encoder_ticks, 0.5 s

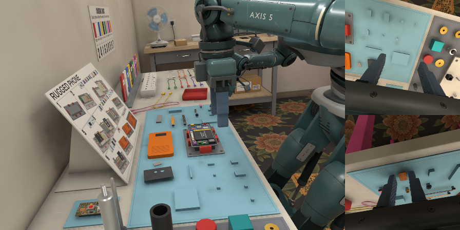R joints -29 43 -5 139 -163 70 -146, 321 -277 19, 53 2 -85, -3 100 0, 24. L joints 79 65 -72 116 89 -99 51, 401 284 199, 0 0 -100, 0 100 0, 62. Torso joints 371. Base. Camera 497 817 408, 0 -94 -35, -100 3 -9
1720,2539,1988,3625,188,2848,391,24,2944,2783,1229,3372,3060,919,2626,62,371,0,0,2048

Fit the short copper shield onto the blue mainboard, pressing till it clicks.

1712,2520,1998,3623,180,2843,371,12,2945,2782,1229,3372,3061,918,2626,62,370,0,0,2048
